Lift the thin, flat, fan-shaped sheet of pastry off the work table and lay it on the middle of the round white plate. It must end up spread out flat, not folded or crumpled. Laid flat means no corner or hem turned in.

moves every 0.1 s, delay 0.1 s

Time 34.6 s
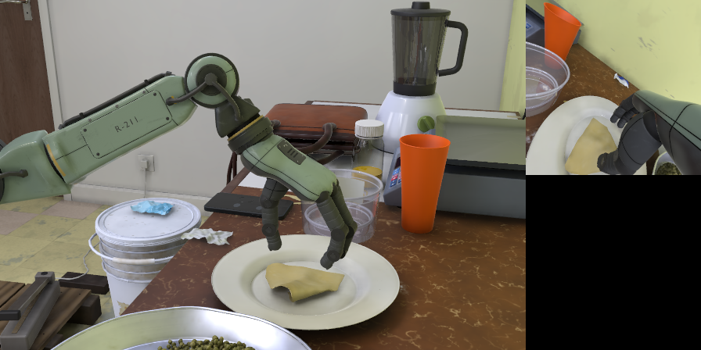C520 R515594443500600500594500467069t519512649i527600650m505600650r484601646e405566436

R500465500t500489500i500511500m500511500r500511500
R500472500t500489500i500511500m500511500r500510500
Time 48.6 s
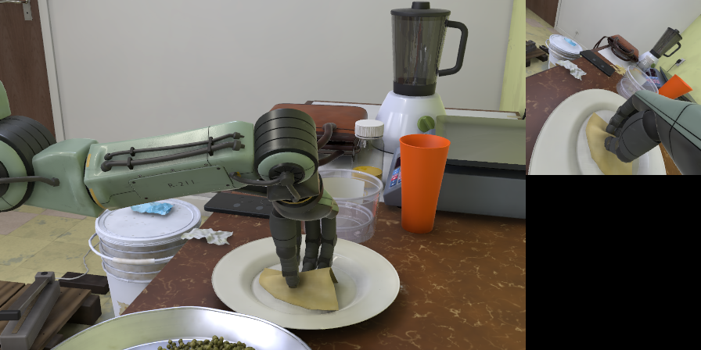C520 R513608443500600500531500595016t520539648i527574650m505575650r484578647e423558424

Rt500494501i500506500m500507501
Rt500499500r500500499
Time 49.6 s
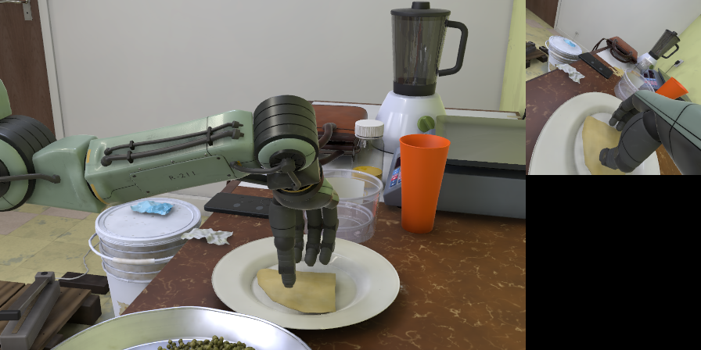C520 R513602443500600500531500595052t519521649i527591650m505592650r484592645e424558424

R500461500t500489500i500510500m500511500r500511500
R500462500t500489500i500510500m500510500r500510500
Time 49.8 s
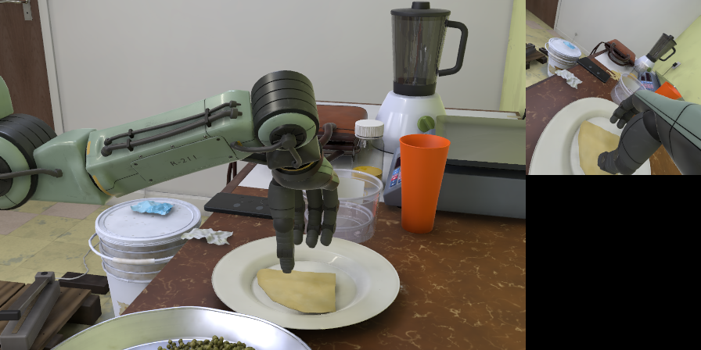C520 R512595443500600500531500595066t519514649i527599650m505599650r484599645e425557424

R500467500t500489500i500510500m500510500r500510500
R500474500t500489500i500511500m500510500r500510500
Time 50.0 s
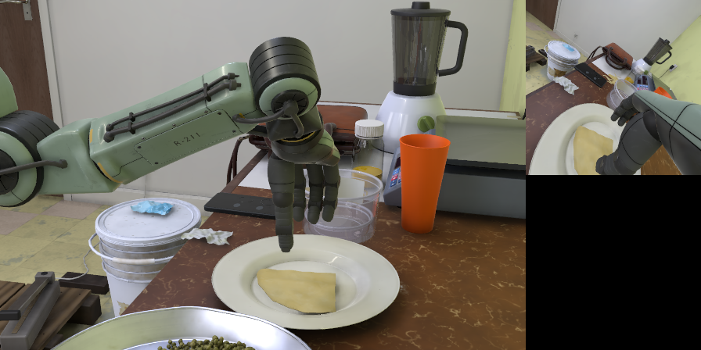C520 R512586443501600500531500595080t519507649i527605650m505606650r484606645e427556424

R501481500t500489500i500511500m500511500r500511500
R501490500t500490500i500509500m500511500r500510500
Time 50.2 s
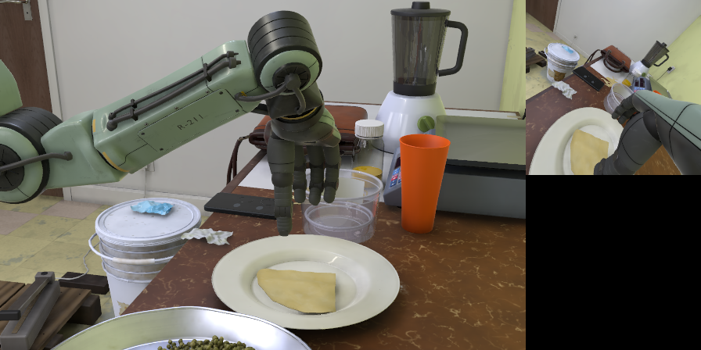C520 R512580443500600500531500595094t519500649i527613650m505612650r484613646e429555424

R500497500t500491499i500505500m500510500r500509500
Ri500505499r500506500
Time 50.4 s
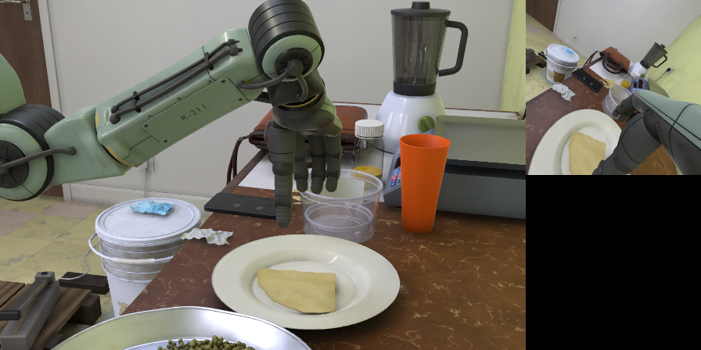C520 R513578443500600500531500595109t519492649i527621650m505620650r484620646e430554423

hold
hold
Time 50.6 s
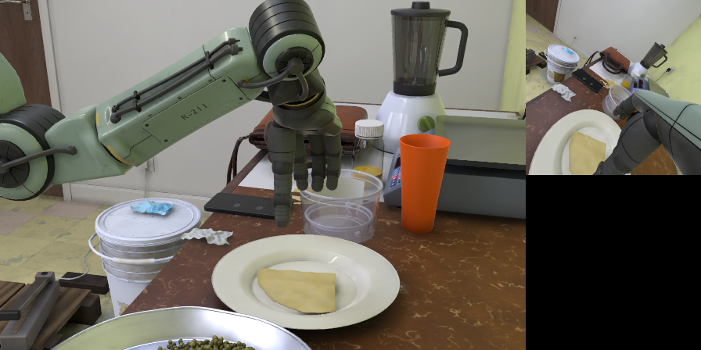C520 R513578443500600500531500595115t519488648i527623650m505625650r483625646e430554423

hold
hold
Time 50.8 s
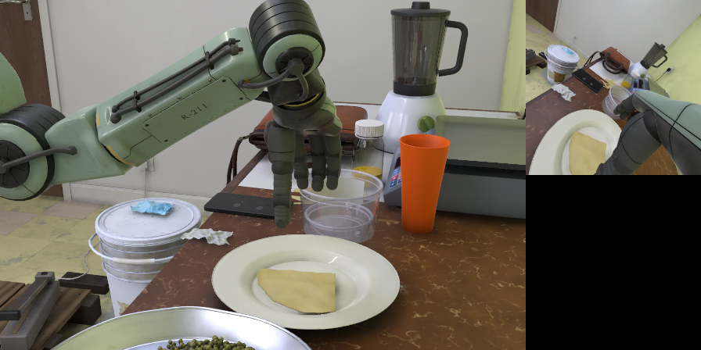C520 R513578443500600500531500595115t519487647i527625649m505626650r483626646e430554423

hold
hold
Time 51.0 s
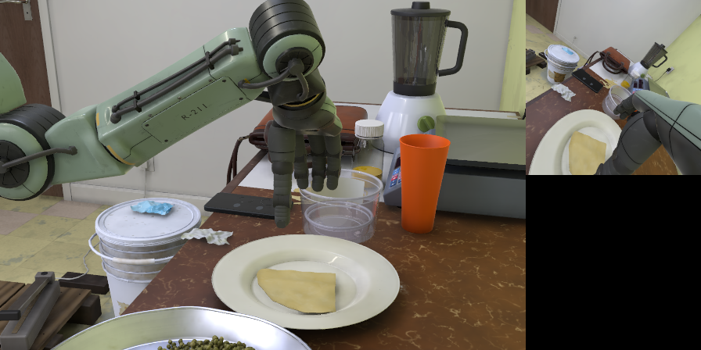C520 R513578443500600500531500595115t519487647i527625649m505626650r483626646e430554423

hold
hold
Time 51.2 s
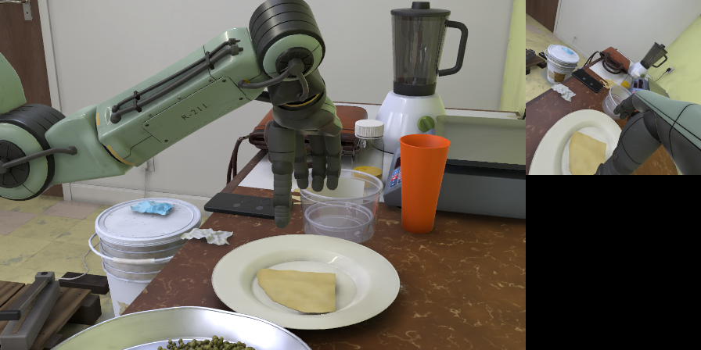C520 R513578443500600500531500595115t519487647i527625649m505626650r483626646e430554423

hold
hold
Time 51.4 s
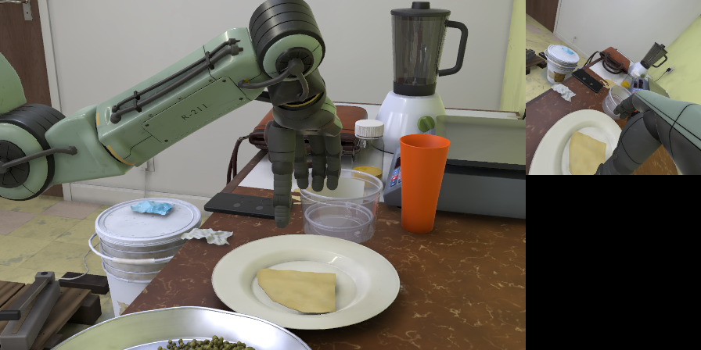C520 R513578443500600500531500595115t519487647i527625649m505626650r483626646e430554423

hold
hold
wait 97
done
